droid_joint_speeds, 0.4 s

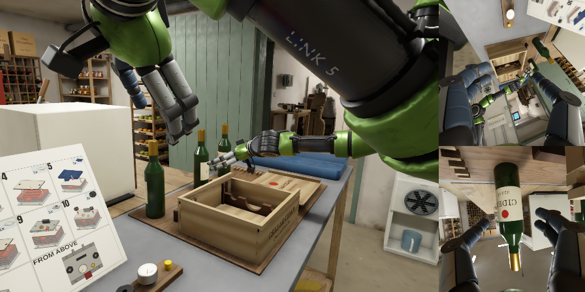R joints 26 -3 85 -62 -30 -38, 585 -483 129, 88 -16 -44, 19 98 1, 78, tips 0 -48 145, 12 47 147, -12 47 147. L joints 8 24 101 60 -85 161, 615 116 371, -3 -60 -80, 76 -53 38, 70, tips 0 44 145, 12 -43 147, -12 -43 147. Torso joints 805. Base. Camera 509 451 408, 7 -97 -23, -100 -7 2

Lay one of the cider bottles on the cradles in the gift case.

[0.01, 0.01, -0.01, 0.01, 0.01, -0.01, 0.38, 0.000, 0.000, 0.000, 0.000, 0.000, 0.000, 0.000, 0.000, 0.000, 0.00, 0.00, 0.00, 0.00, 0.00, 0.00, 0.44, 0.000, 0.000, 0.000, 0.000, 0.000, 0.000, 0.000, 0.000, 0.000, 0.000, 0.000, 0.000, 0.000]
